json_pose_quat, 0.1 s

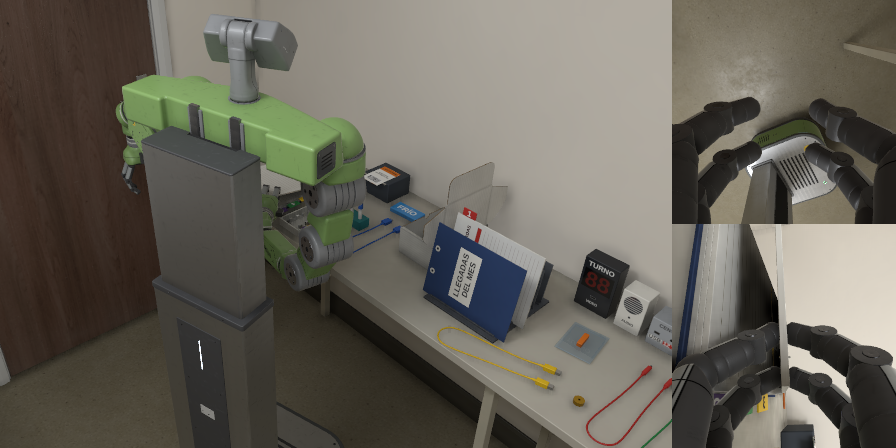R 488 307 64, 87 48 -8, 13 -6 99, 0, tips 18 -7 146, 18 7 145, -18 7 145, -18 -7 146. L 234 622 106, 0 0 -100, 90 -44 0, 33, tips 18 25 147, 18 -25 147, -18 -25 147, -18 25 147. Base. Camera -986 -889 1198, 70 45 -55, 55 -83 2
{"right": {"position": [0.488, 0.307, 0.064], "rotation": [0.309, 0.408, 0.612, 0.603], "gripper": 0.000, "thumb": [0.018, -0.007, 0.146], "index": [0.018, 0.007, 0.145], "middle": [-0.018, 0.007, 0.145], "ring": [-0.018, -0.007, 0.146]}, "left": {"position": [0.234, 0.622, 0.106], "rotation": [0.000, -0.849, -0.529, 0.001], "gripper": 0.033, "thumb": [0.018, 0.025, 0.147], "index": [0.018, -0.025, 0.147], "middle": [-0.018, -0.025, 0.147], "ring": [-0.018, 0.025, 0.147]}, "base": [0.000, 0.000, 0.000]}

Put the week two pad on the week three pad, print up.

{"right": {"position": [0.488, 0.307, 0.061], "rotation": [0.295, 0.418, 0.633, 0.581], "thumb": [0.018, -0.008, 0.146]}, "left": {"gripper": 0.034}}
